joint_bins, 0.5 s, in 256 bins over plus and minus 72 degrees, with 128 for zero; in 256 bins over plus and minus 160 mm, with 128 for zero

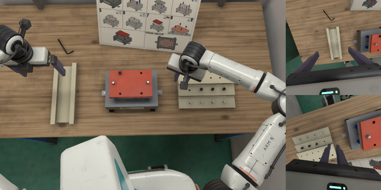R joints 103 48 -110 102 -83 79 -98, 466 -237 136, 0 0 -100, 50 87 0, 24. L joints 102 45 -92 84 -82 97 34, 521 269 237, 0 0 -100, -10 -100 0, 128. Torso joints 383. Base. Camera 178 -46 1104, 25 -3 -97, -12 -99 1

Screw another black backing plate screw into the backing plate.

122 150 120 131 119 119 76 48 128 128 128 128 128 128 128 255 128 128 128 128
